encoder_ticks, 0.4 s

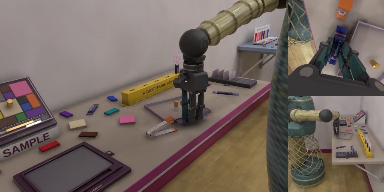R joints 102 21 74 128 -89 -74 14, 473 80 37, 0 0 -100, 100 3 0, 26. Torso joints 564. Base. Camera -159 508 388, 87 -35 -35, -40 -92 -5
3203,2287,2885,3506,1036,1211,2203,26,564,0,0,2048

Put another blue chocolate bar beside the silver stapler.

3188,2270,2885,3508,1006,1243,2230,24,564,0,0,2048
